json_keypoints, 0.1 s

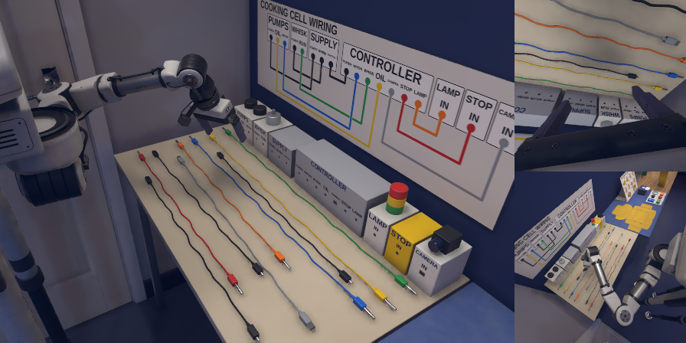R 691 177 154, 39 9 -91, -42 90 -10, 110. Base. Camera 237 -749 715, 43 71 -56, 86 -52 0
{"arm": {"points": [643.7, 166.3, 264.3, 718.5, 118.2, 160.7, 663.5, 235.4, 148.3]}, "base": [0.0, 0.0, 0.000]}

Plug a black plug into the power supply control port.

{"arm": {"points": [637.5, 191.6, 265.6, 713.5, 159.3, 157.0, 645.7, 270.2, 154.3]}}
